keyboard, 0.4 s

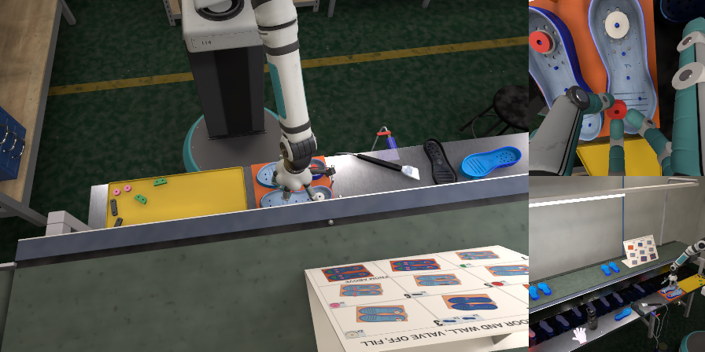R 76 951 420, 0 100 0, -84 0 -54, 21, tips 0 -18 146, 102 -33 138, 11 15 146, -11 15 146, -98 -32 140. Base. Camera 1035, 0 90 43, 100 0 0

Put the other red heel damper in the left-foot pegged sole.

> d78 f15 w2 e10 x15
